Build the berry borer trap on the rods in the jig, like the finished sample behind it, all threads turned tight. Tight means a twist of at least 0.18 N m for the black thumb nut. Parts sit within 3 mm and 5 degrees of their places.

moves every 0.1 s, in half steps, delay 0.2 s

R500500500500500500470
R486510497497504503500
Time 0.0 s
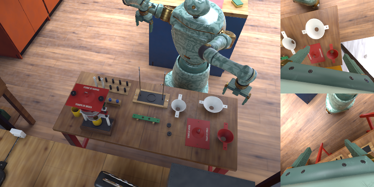C556 R500770574500600500580500439110e470748632 L627778427500600501579500439110e590742486

R465526494496512507500e505506524 L501498502
R439542488493516511500e506512534 L501498502
R420554483488518516500e504528536
R408562480486516517500
R406564480488512518500
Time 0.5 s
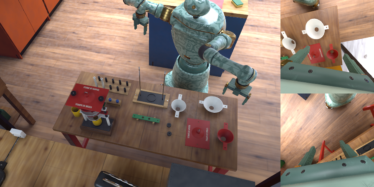C556 R490777571493600497574503433080e471750636 L627778427500600501579500439110e590742486

R407562478487508520500
R407564478487506520500
R404564479487506520500
R406562480487504520500
R418554482490502518500
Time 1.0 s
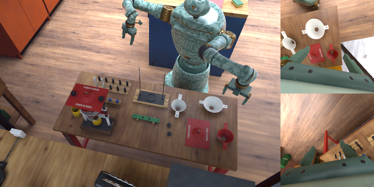C556 R465794565477597487567505426080e471760643 L627778427500600501579500439110e590742486

R435542487490500514500
R459524492493500511500
R484510498
R498500500
hold
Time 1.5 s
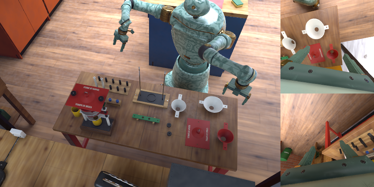C556 R448806562466592480565508425080e472765646 L627778427500600501579500439110e590742486

R500498500
hold
R500496500 L501496502
R501484502e501492502 L501486502e505488503
R501468502498500501500e503480503 L503468503e510474509
R501452504e504474501 L503452505498500501500e516462510
R501452504e504474499 L503454503e516462510
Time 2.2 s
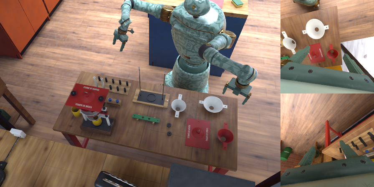C556 R448804562466592480565508424080e472765646 L627776427500600501579500439110e591741486

R501454502e505470497 L502454500e517458508
R500456500e505462497 L500454500e519456509
R502456500e505460497 L500458500e517458508
R500460500e505462497 L500462500e517460508
R498468500502500500500e505466497 L498468500e515466506
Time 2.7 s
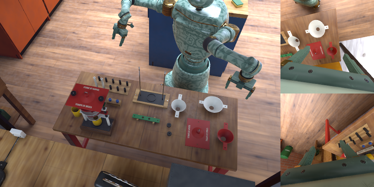C556 R448791562466591479565507424080e473756646 L627763427500600500579500439110e595730488

R498480500e503472497 L499480498500500500500e511478505
R500494500e502490499
hold
L500498500500500500500
hold
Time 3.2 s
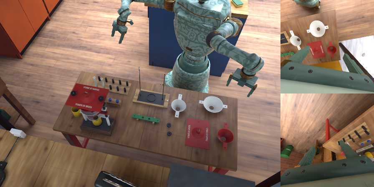C556 R448786561466592479565507424080e474749645 L627758427500600500579500439110e598723490

hold
hold
B502500501
B504500503
B506499504
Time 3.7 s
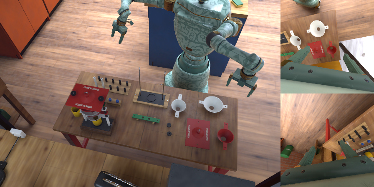C556 R448786561466592479565507424080e474749645 L627758427500600500579500439110e598723490

B508499505
B510499507
B512499508
B514499510
B516499511
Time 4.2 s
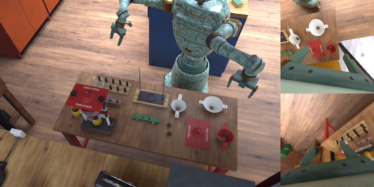C556 R446786555466592479567507426080e471749640 L628758424500600500581500441110e598723487

B518499512
B519499513
B520499514
B521498514
B523498515
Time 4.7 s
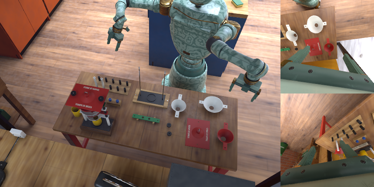C556 R442786541467592477570507429080e464749627 L630758418500600500583500444110e597723480

B524498516
L500500500 B524499517
B524499517
B525498516
B525498516
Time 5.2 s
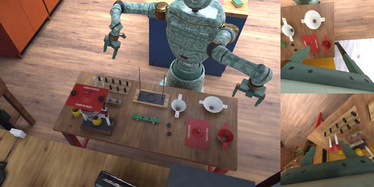C556 R438786521468592475574507433080e454749609 L632758410500600500586500449110e596723470

B524498517
B524498517
B524498516
B523499515
B521499514
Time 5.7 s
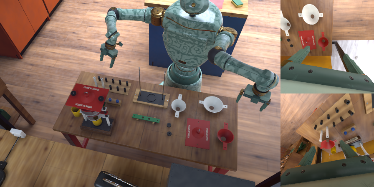C556 R435785500470592473578507438080e446749589 L636758401500600500589500455110e596723459

B520499514
B519498513
B518498512
B516499511
B514499510
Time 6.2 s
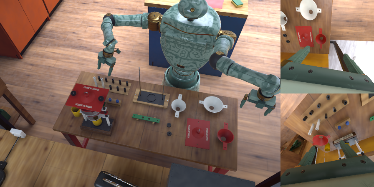C556 R433785483471592472581507442080e439749572 L639758394500600500591500460110e596723450

B513499509
B511499507
B508500505
B506500504
B504500503
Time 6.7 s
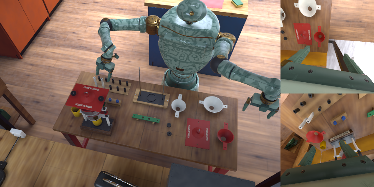C556 R432786472472592471583507445080e435749560 L641758390500600500593500463110e596723444

hold
hold
hold
hold
hold
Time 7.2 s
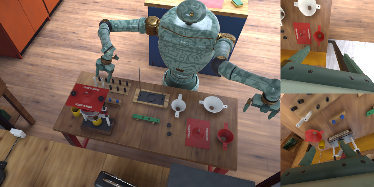C556 R432785470473592471583507445080e435749557 L642758389500600500593500463110e597723442

R480516489495502503500
R457532475490504506500
R435548464486506509500
R424556457483508510500
R418560454481508512500
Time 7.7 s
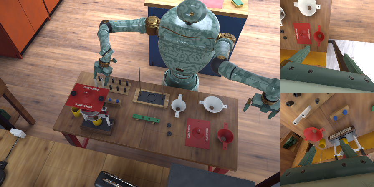C556 R426790466470589467582507443080e435751557 L642758389500600500593500463110e597723442

R417562453479508511500
R417562453479508511500
R418560454479506511500
R417562453479506511500
R420558454479508511500
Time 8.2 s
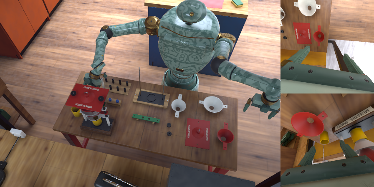C556 R404807453459580456577504436080e435758552 L642758389500600500593500463110e597723442

R435548462483506510500
R451534474486504507500
R474518488
R493504496497502503500
hold
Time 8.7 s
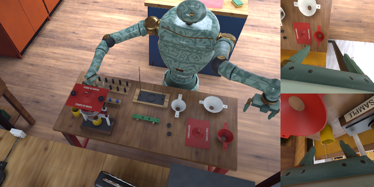C556 R387821443451569447573499432080e438768541 L642758389500600500593500463110e597723442

hold
R494516492
R490530483498500500500
R489536479
R488534481
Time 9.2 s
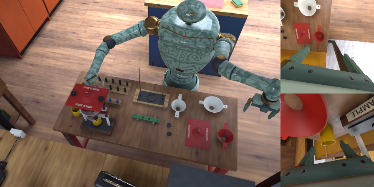C556 R386823442450568447573500432080e439769539 L642758390500600500593500463110e597723442

R487530485
R487528487
R489524487
R490522489
R495512495500500500500
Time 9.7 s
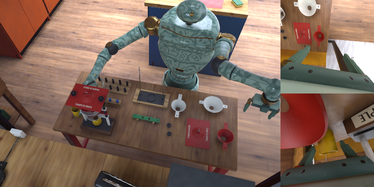C556 R383832437450568446573499432080e443774530 L642758389500600500593500463110e597723442

hold
hold
R500498502
hold
R500498500500500500472
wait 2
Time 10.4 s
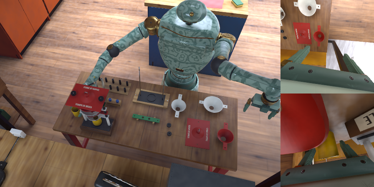C556 R382834436450568446573499432080e446775525 L642758389500600500593500463110e597723442

hold
R501484502
R501456504500500500495
R503428515
R508410535
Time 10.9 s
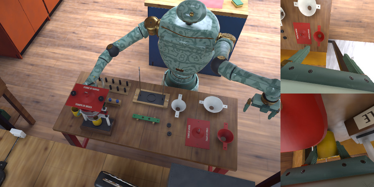C556 R382832436450568446573499432056e445775526 L642758389500600500593500463110e597723442

R515412557
R518426578
R520448581
R518470570
R511486548
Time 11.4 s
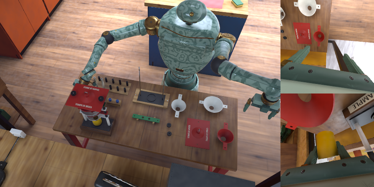C556 R384811450450568446573499431055e437764545 L642758389500600500593500463110e597723442

R505496522
hold
hold
hold
B497502497
B488507487
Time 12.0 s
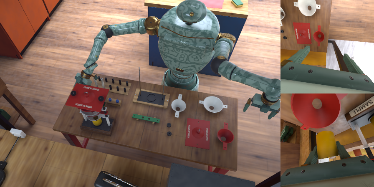C556 R386809458451568446573499432055e436760557 L642758389500600500593500463110e597723442

B475514473
B463521460
B455528450
B451531446
B451530448
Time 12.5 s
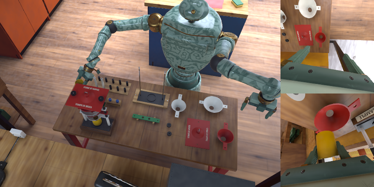C556 R388809478447569450568499427055e444760574 L638758392500600501590500457110e597723448

B455526452
B463521460
B474514472
R499502498 B487507486
hold
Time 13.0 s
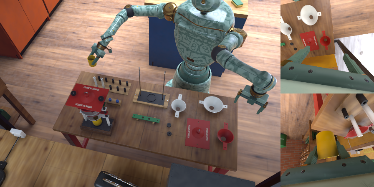C556 R401808531438568460553499415055e474760614 L631758401500600500581500441110e601723462

hold
hold
hold
hold
hold
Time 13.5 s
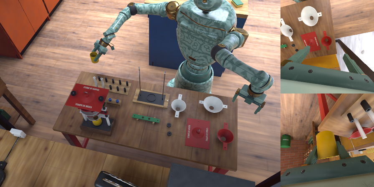C556 R403809537438568462551499414055e478760619 L630758401500600500579500439110e601723464

R530502495500492500500
R562502488500482500500
R591504483500476500500
R606508476500470500500
R614508470500468498500
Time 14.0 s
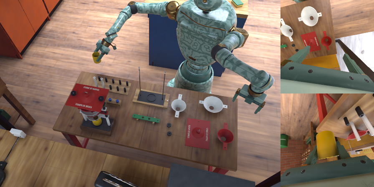C556 R410809536440568458556499417055e479759622 L630758401500600500579500439110e601723464

R614508463500468498500
R615508459500468498500
R612508455498466500500
R609508450498466500500
R608508445500468498500
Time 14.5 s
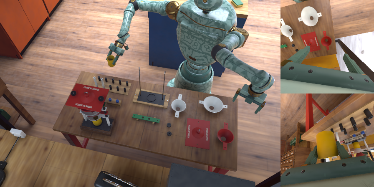C556 R439811528454568444577499436055e482757629 L630758401500600500579500439110e601723464

R605508441500470498500
R601510438500470500500
R598512435500470500500e487526450
R596510432500470500500e487526441
R593510428500470500500e489530434
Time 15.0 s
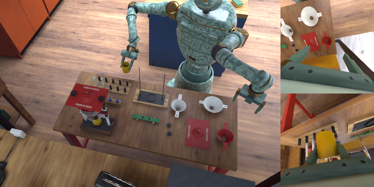C556 R467814513472568432592499461055e480762622 L630758401500600500579500439110e601723464

R589512427500472500500e493532426
R586512426500472498500
R586512424499474498500
R583514421498474500500
R580516422500474500500
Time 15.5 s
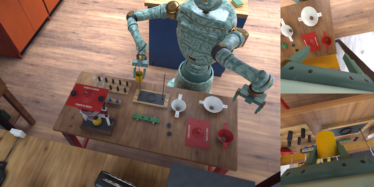C556 R492817493491568428599499487055e477770604 L630758401500600500579500439110e601723464

R564512437500480500500e508502424
R546508453500486500500e502482441
R524502477500492500500
hold
R500498502
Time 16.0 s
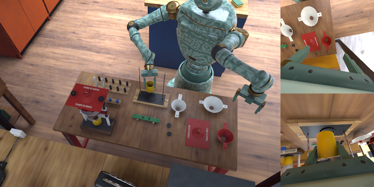C556 R511821475506568427600499507055e479773582 L630758401500600500579500439110e601723464

hold
hold
hold
R501506486
R501514469e507500469
R504520458e510496457
